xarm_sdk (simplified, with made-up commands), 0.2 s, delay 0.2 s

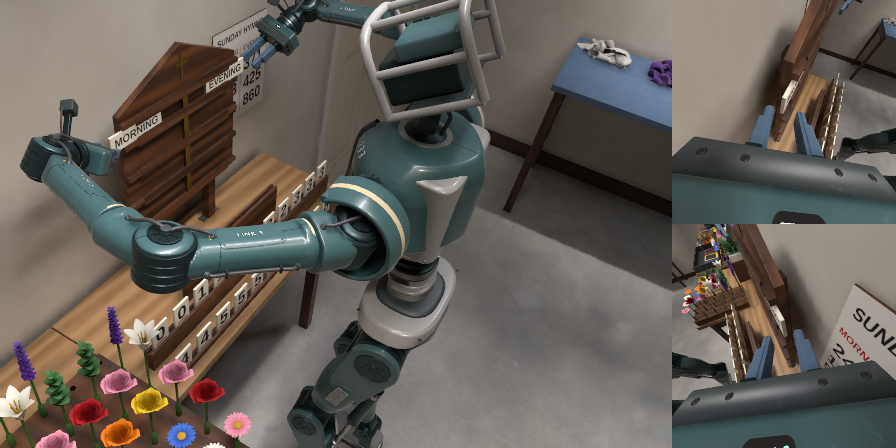R 583 -256 468, 27 82 -50, 96 -28 7, 30. L 584 247 469, 27 -81 -52, -96 -27 -7, 30. Base. Camera -184 901 1212, 27 -68 -68, -87 -47 13
right.set_servo_cartesian([582.9, -256.3, 468.4, 172.2, -59.4, 80.6])
right.set_gripper_position(230)
left.set_servo_cartesian([584.0, 246.6, 469.3, -171.8, -58.5, -81.4])
left.set_gripper_position(230)
base.move(0.0, 0.0, 0.0)

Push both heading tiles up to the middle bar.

right.set_servo_cartesian([575.3, -251.8, 465.7, 167.2, -72.1, 74.7])
left.set_servo_cartesian([576.3, 242.0, 466.1, -167.2, -71.9, -74.8])
base.move(-0.3, -0.2, 0.0)
